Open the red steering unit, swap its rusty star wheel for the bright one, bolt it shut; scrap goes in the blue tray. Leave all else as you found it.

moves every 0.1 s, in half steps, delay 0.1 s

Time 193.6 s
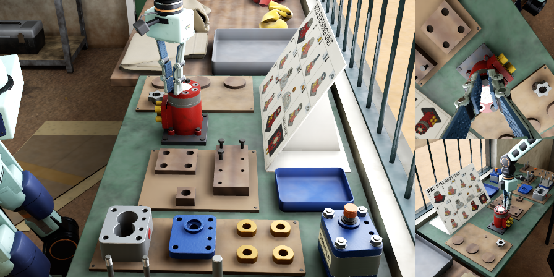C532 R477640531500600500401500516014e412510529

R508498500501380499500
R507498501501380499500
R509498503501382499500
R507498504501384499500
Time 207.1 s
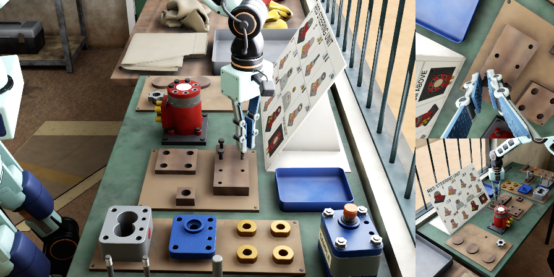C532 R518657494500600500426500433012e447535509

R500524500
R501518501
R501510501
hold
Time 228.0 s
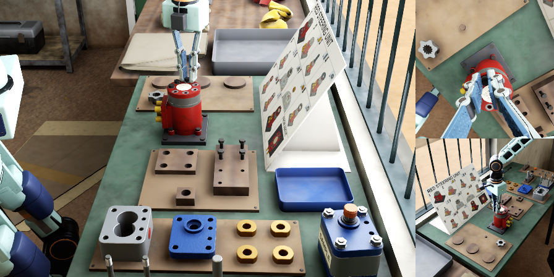C532 R484640548499600500595500470012e424514516

R507500498500596500500
R504502496500616500500
R503502494500618500500
R501500496500618500500
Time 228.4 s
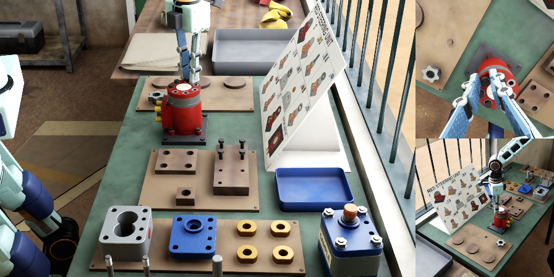C532 R486640547500600500554500416019e422514521

R500500494500618500500
R498500493500616500500
R498500493500618500500
R497500494499618501500
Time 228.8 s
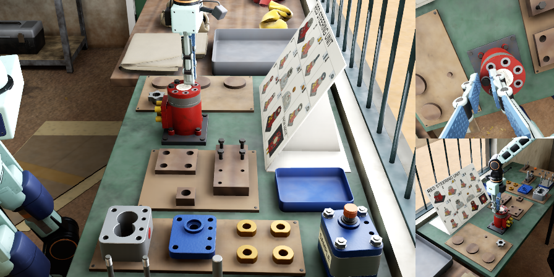C532 R486640546500600500457500410019e420514527

R496500496499600501489
R500500500500518500500
R503500503501430499500
R504500504501388499500
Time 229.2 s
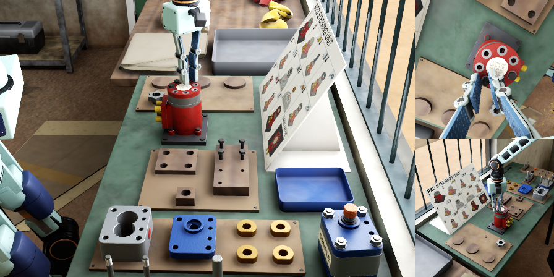C532 R485640546500600500442500418013e419514528

R504500507500380500500
R503500506500382500495
R502500507501380499500
R500500506501380499500
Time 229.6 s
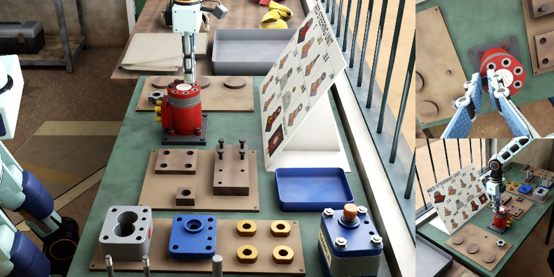C532 R485640547500600500518500402012e422514522

R500500506501384499500
R497500506500384500500
R497500503500390500500
R499500501503428500500
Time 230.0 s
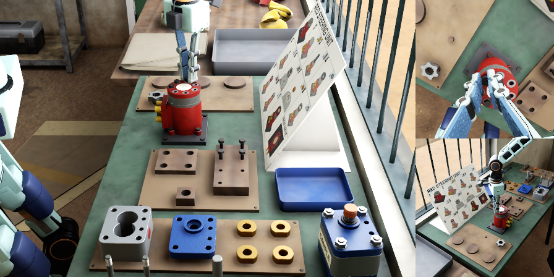C532 R485640548500600499587500451012e424514517

hold
R501500501500498500500
hold
hold
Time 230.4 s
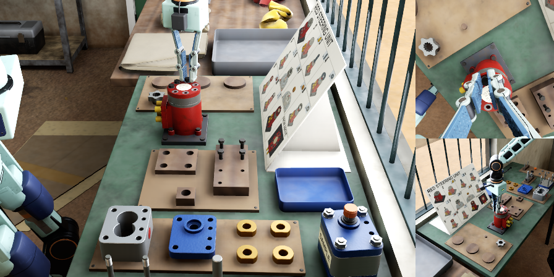C532 R484640548500600500596500471012e424514515

R504500498500550500510
R507500498500600500507
R506500497500618500500
R504500496500618500500
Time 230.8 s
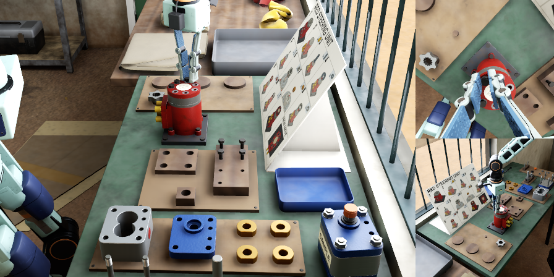C532 R485640548500600500563500423019e423514519

R503500494500620500500
R501500493500620500500
R498500493499620501500e484500534
R497500494499620501500
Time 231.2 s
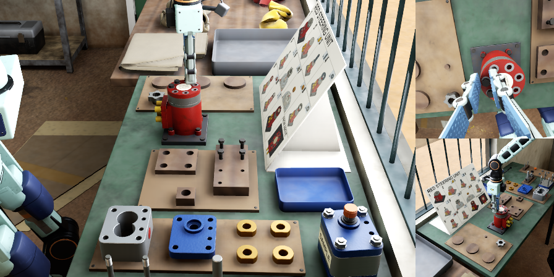C532 R486640546500600500489500401019e420514525

R496502496500618500500
R496502496500602500489
R499500499500518500500
R503500503500430500500
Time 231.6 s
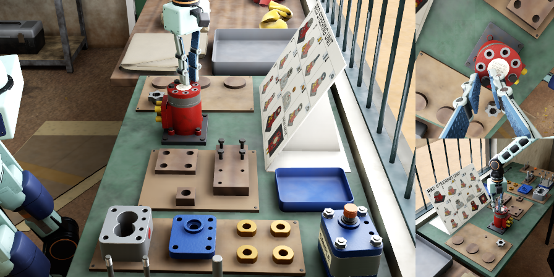C532 R485640545500600500428500430013e418514529

R504498504500388500500
R504498507499380499500
R503498506501378499495
R502498507501380499500
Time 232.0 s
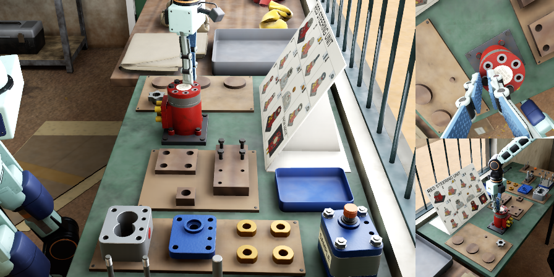C532 R485640547500600499496499400012e421514524

R500498506501384499500
R500498506501384499500
R499498504501382501500
R497498503500390500500
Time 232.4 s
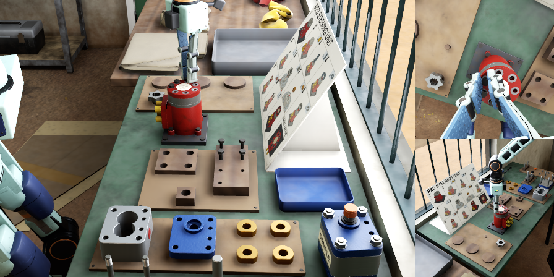C532 R485640548500600499582500443012e424514518

R499498501501432499500
R501498501501486499510
R503500500500546500507
R504500498501594501500
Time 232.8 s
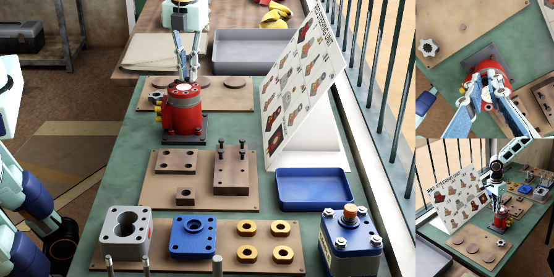C532 R485640548500600500593500464020e424514517

R504502496501616501500
R503500494500618500500
R503500494499620501500
R501500496499620501500
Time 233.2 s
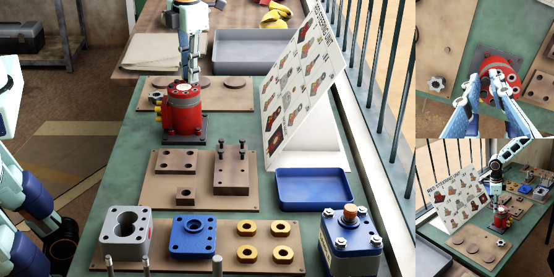C532 R486640547500600500533500406019e422514522

R500502494500616500500
R496502493500618500500
R496500493500618500500
R497500494499604501489
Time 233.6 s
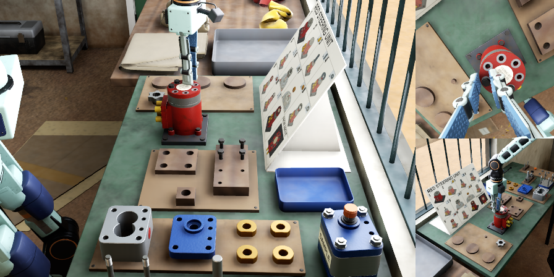C532 R485640546500600500447500415019e419514528

R500500500500518500500
R504500504500430500500
R503500506500388500500
R503498506501382499500
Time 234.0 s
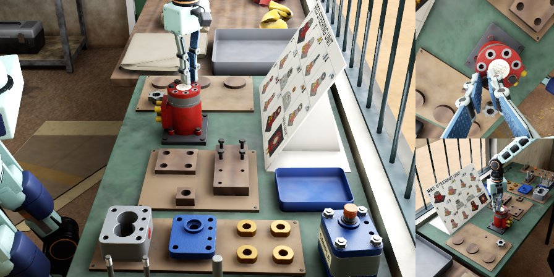C532 R486640546500600500452500412012e420514526

R502498507501382499495
R502498507501380499500
R499498507500380500500
R497498506500380500500
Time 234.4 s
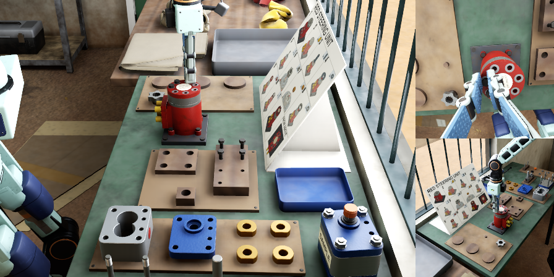C532 R486640547500600500539500408012e423514521

R496498504501384501500
R496498502501392501500
R499498501501432499500
R500500500501484499510
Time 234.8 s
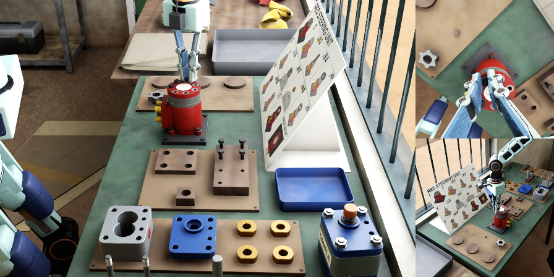C532 R485640548500600500594500466012e424514516

R504500498500546500507
R506500497500594500500
R503500497500614500500
R501500496501620501500
